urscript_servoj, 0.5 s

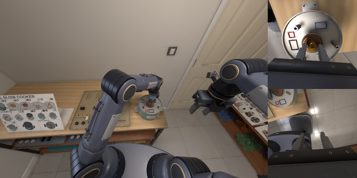R joints -6 -15 5 106 -18 92 11, 282 -264 1222, 0 0 -100, 0 -100 0, 48. L joints -47 55 -18 79 -2 59 123, 468 -81 1000, 0 0 -100, 100 -4 0, 34. Torso joints 580. Base. Camera 51 7 1593, 67 8 -74, 11 -99 0
servoj([-0.1028, -0.2571, 0.0914, 1.8584, -0.3197, 1.6067, 0.1902]) # right
rq_move(145) # right
servoj([-0.8207, 0.9584, -0.3196, 1.3781, -0.0282, 1.0296, 2.1514]) # left
rq_move(176) # left
set_torso([0.580])
set_base([0.000, 0.000, 0.0000])

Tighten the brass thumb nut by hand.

servoj([-0.8366, 0.9652, -0.3459, 1.3752, -0.0071, 1.0322, 2.2429]) # left
rq_move(217) # left
